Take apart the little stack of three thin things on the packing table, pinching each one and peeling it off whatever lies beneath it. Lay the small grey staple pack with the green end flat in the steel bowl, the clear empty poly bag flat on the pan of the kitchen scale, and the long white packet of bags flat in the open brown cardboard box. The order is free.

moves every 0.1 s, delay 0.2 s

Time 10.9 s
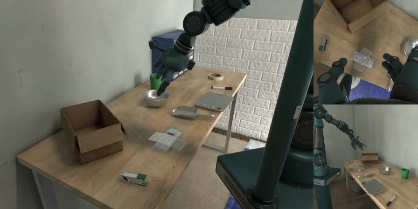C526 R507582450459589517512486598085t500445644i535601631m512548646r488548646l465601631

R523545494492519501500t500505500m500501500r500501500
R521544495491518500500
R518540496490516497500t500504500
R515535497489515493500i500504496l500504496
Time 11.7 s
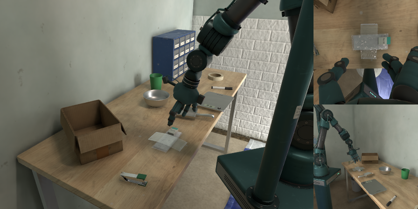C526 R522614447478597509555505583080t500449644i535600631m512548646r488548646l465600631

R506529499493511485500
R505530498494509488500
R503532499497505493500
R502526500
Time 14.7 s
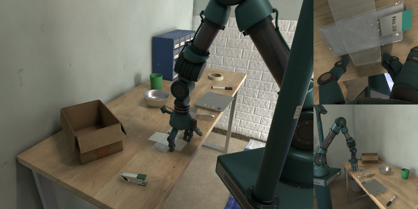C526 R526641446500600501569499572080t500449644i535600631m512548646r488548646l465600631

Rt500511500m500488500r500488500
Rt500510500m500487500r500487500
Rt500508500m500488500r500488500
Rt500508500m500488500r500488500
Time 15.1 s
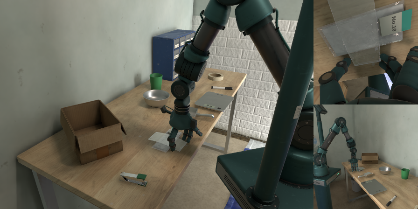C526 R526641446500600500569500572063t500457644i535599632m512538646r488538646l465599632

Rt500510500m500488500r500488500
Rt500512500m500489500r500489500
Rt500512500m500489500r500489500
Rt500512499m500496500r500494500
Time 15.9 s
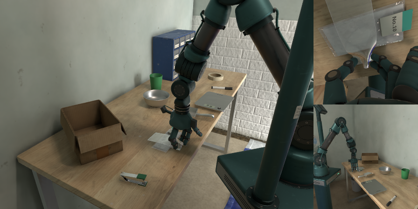C526 R526641446499600500569501572025t500474644i535599632m512518646r488518646l465599632

Rt500506498i500498501m500493498r500493498l500498501
Rt500508498i500495504m500493498r500493498l500495504
Ri500494504l500494504
Rt500506499i500496503m500496500r500497500l500496503
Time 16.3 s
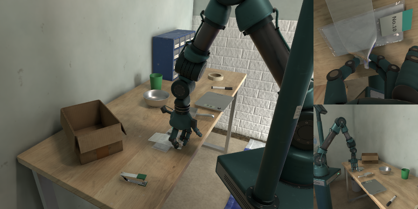C526 R526641446500600500569500572015t500478643i535595636m512512645r488512645l465595636

Ri500498502m500497500r500497500l500498502
Rt500504499m500497500r500497500
Rt500504499m500497499r500497499
Ri500499500r500497500l500499500
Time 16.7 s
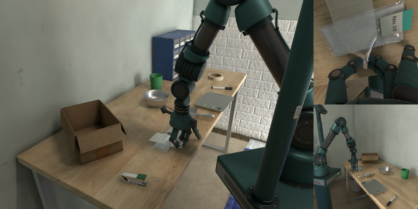C526 R526641446500600500569500572007t500483642i535589640m512508645r488508645l465589640

Rt500501500i500498501m500499500r500499500l500498501
Rt500499501i500498501m500501501r500501501l500498501
Rt500498501i500498501l500498501
Rt500497502i500500499m500502502r500502502l500500499
R500499500i500503498r500502501l500503498
Rt500498501i500506496m500500501r500500501l500506496
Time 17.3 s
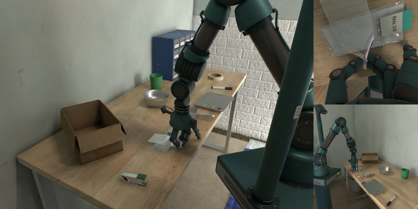C526 R526641446500600500569500572005t500484642i535586641m512508645r488507645l465586641

R500499500t500501500i500503498m500498499r500499499l500503498
Ri500499500r500498500l500499500
Ri500498502m500498499l500498502
Rt500502500i500498502r500499500l500498502
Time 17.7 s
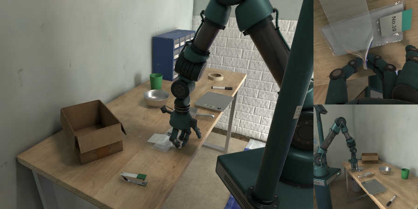C526 R526641446500600500569500572006t500483643i535590638m512508645r488507645l465590638

Ri500498501l500498501
Ri500499500m500499500r500499499l500499500
hold
Rt500501500i500499500m500499500r500499500l500499500
hold
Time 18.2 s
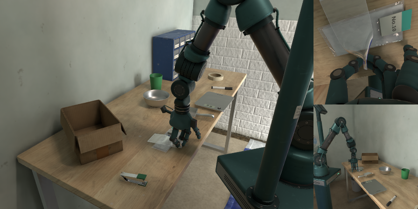C526 R526641446500600500569500572002t500485643i535587640m512506645r488505645l465587640

Ri500499501l500499501
Rt500501500m500499500r500499500
R500499500
R500497500t500501500
R500494500t500501500m500499500r500499500
R500491500
R500486500t500501500
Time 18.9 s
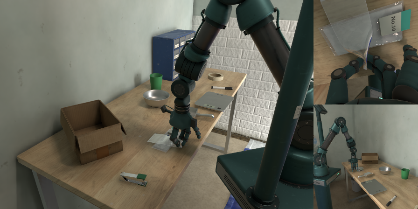C526 R526640446500600500569500572000t500486643i535587641m512505645r488505645l465587641

R499481501m500499500r500499500
R497474502t500501500
R495468503
R491459505t500501500m500499500r500499500
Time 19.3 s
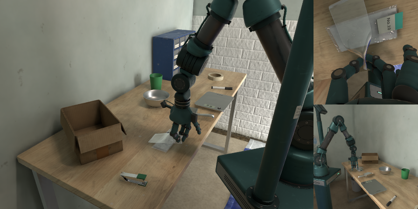C526 R525632446500600500569500572000t500487643i535587641m512504645r488504645l465587641

R486452508
R481451512t500501500
R480455513m500499500r500499500
R484466510t500501500
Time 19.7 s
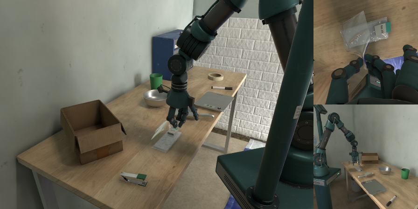C526 R520614449500600500569500572000t500487643i535587641m512504645r488503645l465587641

R489478506
R494490503t500502500m500499500
R498497501r500499500
R500500500
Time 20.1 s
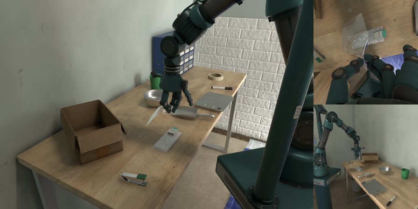C526 R515603452500600500569500572000t500488643i535587641m512503645r488503646l465587641

Rm500498500
Rr500498499
Rt500502499
Rm500498499
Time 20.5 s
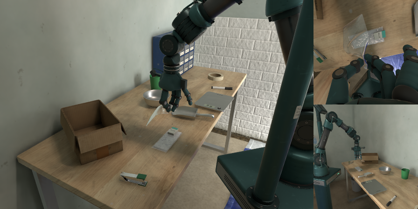C526 R515603452500600500569500572000t500488644i535587641m512503646r488503646l465587641

hold
R501500500500501500500
R503500504501502501500
R507500509503504503500
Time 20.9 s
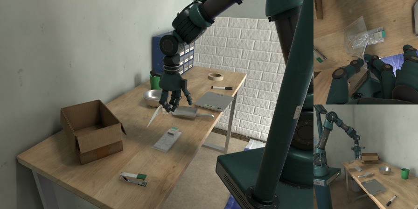C526 R515603452500600500570500572000t500488643i535587641m512503646r488502646l465587641

R514500517505508506500
R520500524507511509500
R524500528508513510500
R525501530508514511500
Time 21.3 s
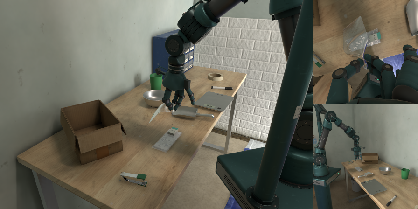C526 R520603459492599507576501565000t500488643i535587641m512503646r488502646l465587641

R526501531508515511500
R527500533508515511500
R528500534507516510500
R529501536506516510500
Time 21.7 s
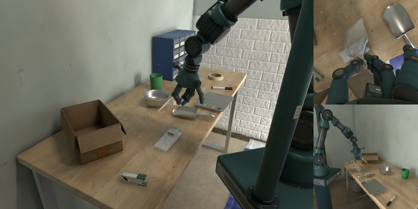C526 R530604471480596520587508548000t500488643i535587641m512503646r488502646l465587641

R530501538505517508500
R532501540503518507500
R533501541501518505500
R533501542500519503500
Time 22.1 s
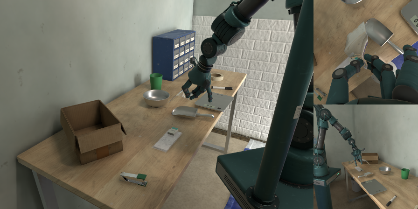C526 R543604487475591532595517527000t500488643i535587641m512503646r488502646l465587641

R532500543499519500500
R531500542498519498500
R530500541496519496500
R528500538495518494500
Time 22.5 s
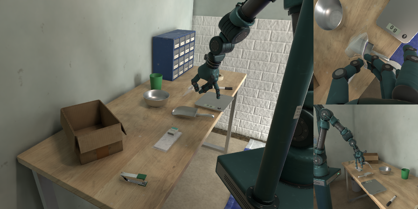C526 R556604505482592536598519501000t500488643i535587641m512503646r488502646l465587641

R526500536495518492500
R525501534495517491500
R524501534496517490500
R523501534496516490500
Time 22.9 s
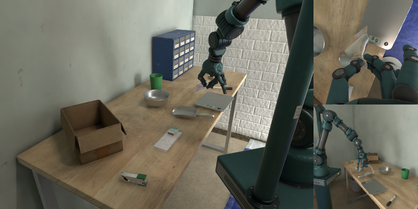C526 R568604519500595531596508475000t500488643i535587641m512503646r488502646l465587641

R522501532496516489500
R523504531497515489500
R525515531498510492500
R527527528
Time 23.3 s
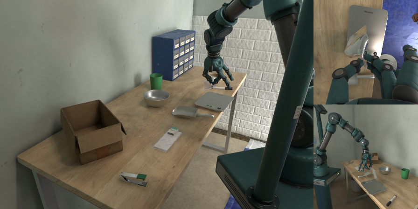C526 R578605533520595523588493454000t500488643i535587641m512503646r488502646l465587641

R522540516500501499500
R512547502
R503546493
R500538490
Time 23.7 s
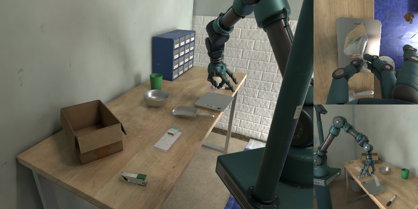C526 R586620540524595521586490450000t500488643i535587641m512503646r488502646l465587641

R499529490
R499522492
R499513495
R499507497
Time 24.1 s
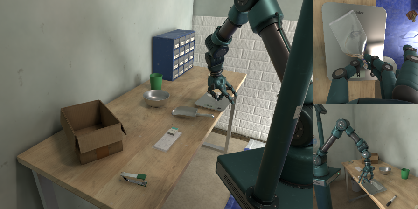C526 R586633536524595522586490450000t500488643i535587641m512503646r488502646l465587641

hold
hold
hold
R500500500t500501500i500501499m500501500r500501500l500501499
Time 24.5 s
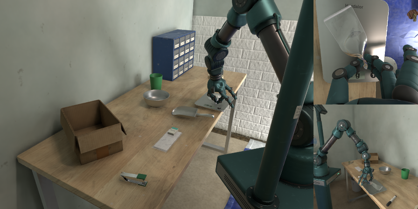C526 R586635535524595522586490451000t500488643i535587641m512503646r488502646l465587641

Rt500494501i500507495m500509501r500509501l500507495
Rt500487501i500513491m500519501r500519501l500513491
Rt500484501i500512491m500521501r500521501l500512491
Ri500510493m500515500l500510493
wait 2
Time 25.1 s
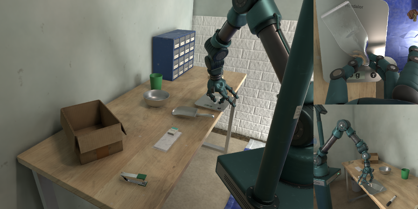C526 R586635535524595522586490451024t500478644i535598633m512520647r488520647l465598633

hold
hold
hold
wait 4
R500499500
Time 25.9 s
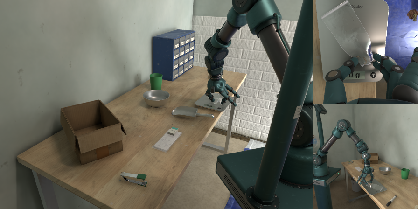C526 R586635535524595522586490451035t500472645i535602629m512525647r488525647l465602629

R500497500
R500493500499498500500
R500490500497495502500
R501489501494492505500
R502490501492489506500
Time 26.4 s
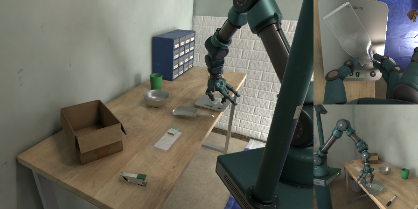C526 R586632535522595521588490453035t500472645i535602629m512525647r488525647l465602629

R502491501490487507500
R501491501490486507500
R501491501490486507500
R501491501491487507500
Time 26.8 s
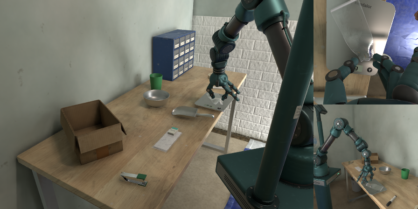C526 R586628535510599511595493470035t500472645i535602629m512525647r488525647l465602629

R501493501492489506500
R501495500494492505500
R500497500497495503500
R501499500
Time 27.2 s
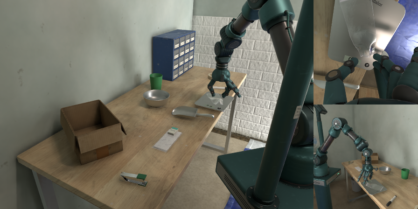C526 R586625536501600501599499487035t500472645i535602629m512525647r488525647l465602629

hold
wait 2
Rt500504500m500497500r500496500
Rt500507500m500493500r500493500
Rt500511500m500490500r500490500
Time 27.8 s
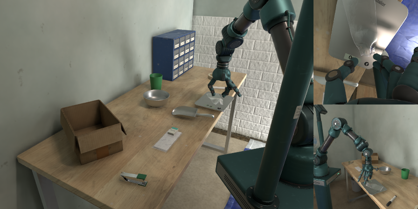C526 R586625536500600501599500488034t500473645i535602629m512525647r488525647l465602629

Rt500512500m500489500r500488500
Rt500503499m500498499r500498499
Rt500506498i500497503m500496498r500495498l500497503
Rt500502500i500501500m500498500r500497500l500501500
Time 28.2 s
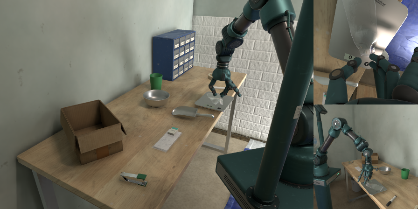C526 R586625536500600501599500488014t500482645i535602629m512515647r488514647l465602629

Rt500504501m500497501
Rt500503501m500497501
Rt500501500m500499500r500499500
Rt500505498i500499500m500496498r500495498l500499500
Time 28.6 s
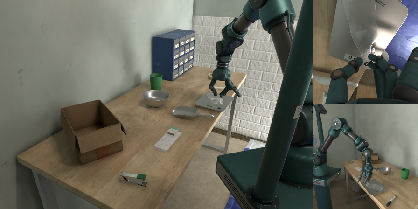C526 R586625536500600501599500488008t500485645i535601630m512512647r488511647l465601630

Rt500501500i500501499m500499500r500499500l500501499
R500502501t500504498i500501499m500498499r500497499l500501499
R502504503499500500500t500506498i500499501m500496499r500496499l500499501
R503508504t500507497i500495504m500495498r500495498l500495504
R503512504t500506498i500493505l500493505
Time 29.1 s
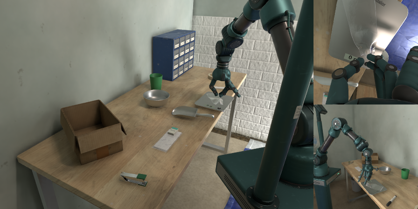C526 R586625536500600501599500488003t500488643i535599632m512510646r488509646l465599632

R502515502t500497502i500505496m500503502r500504502l500505496
R501516501
R500516500r500505502
R500514500
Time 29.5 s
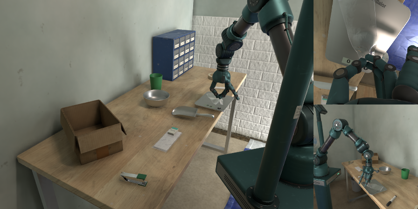C526 R588630537500600500599500488000t500491643i535598633m512508645r488507646l465598633

R500511500
R500507500i500502498l500502498
R500504500
hold
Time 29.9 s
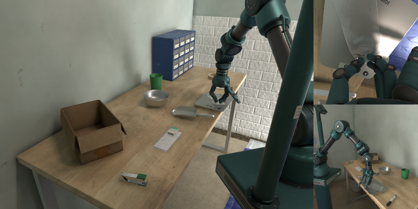C526 R588636537500600500599500488004t500488644i535601631m512510647r488510647l465601631

Ri500503497l500503497
Rt500499500
hold
hold
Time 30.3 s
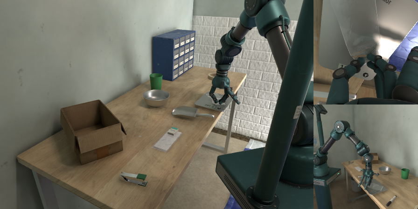C526 R588636537500600500599500488004t500488644i535600631m512510647r488510647l465600631

R500498500
R500494500
R500487500
R500479500
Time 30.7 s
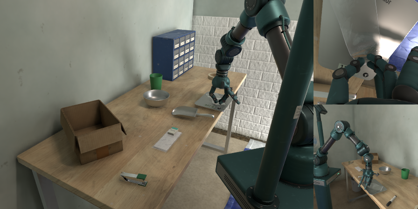C526 R588636537500600500599500488004t500488644i535601631m512510647r488510647l465601631

R500471500
R500467500
R500471500
R500479500
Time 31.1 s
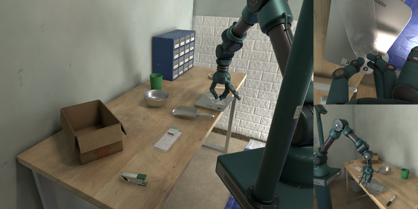C526 R588626537500600500599500488004t500487644i535601631m512510647r488510647l465601631

R500489500
hold
hold
hold
